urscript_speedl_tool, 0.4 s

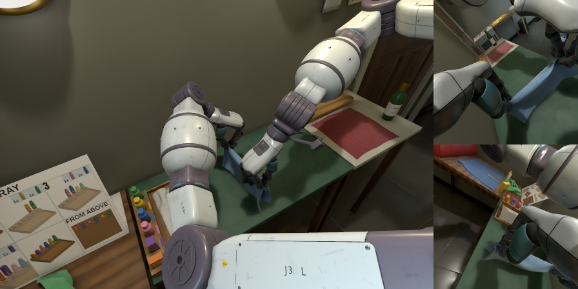R 67 589 405, -1 100 -1, -92 -2 -39, 1, tips 22 33 153, 29 53 151, 7 55 151. L -1 585 587, 2 100 1, -95 2 -31, 1, tips 22 -35 153, 29 -56 153, 7 -55 152. Base. Camera 718, -7 70 71, 99 10 0

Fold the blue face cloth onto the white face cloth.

speedl(in_tool([0.015, 0.216, 0.016, 0.00, 0.00, 0.03]), a=5) # right
rq_move(255) # right
set_thumb([0.000, 0.000, 0.000]) # right
set_index([0.000, 0.000, 0.000]) # right
set_middle([0.000, 0.000, 0.000]) # right
speedl(in_tool([0.037, 0.222, 0.006, 0.01, -0.01, 0.07]), a=5) # left
rq_move(255) # left
set_thumb([0.000, 0.000, 0.000]) # left
set_index([0.000, 0.000, 0.000]) # left
set_middle([0.000, 0.000, 0.000]) # left
set_base([0.000, 0.000, 0.000])
